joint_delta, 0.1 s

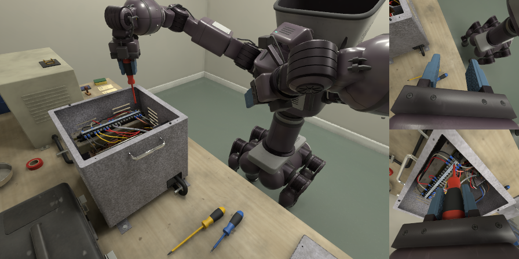R joints 142 82 -104 80 -67 94 153, 740 -385 440, 0 0 -100, -79 61 0, 30. L joints 140 74 -94 99 -23 76 107, 625 106 481, -35 -61 -71, -87 50 0, 50. Torso joints 122. Camera 1048 321 717, -54 -58 -61, -74 67 2

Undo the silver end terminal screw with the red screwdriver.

R494509499513497492502470
